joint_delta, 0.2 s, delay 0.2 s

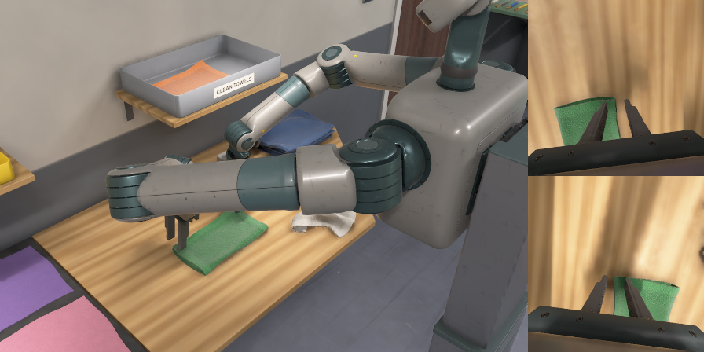R joints 83 6 -116 78 -102 60 -12, 655 23 39, 15 0 -99, -99 0 -15, 39. L joints 79 39 -109 92 71 -60 -29, 651 250 38, 15 0 -99, 99 0 15, 40. Torso joints 805. Base. Camera -296 901 1015, 57 -61 -56, -73 -68 0

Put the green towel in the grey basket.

R529507487544453492557502 L515515505539447501543500 T503 B500500500
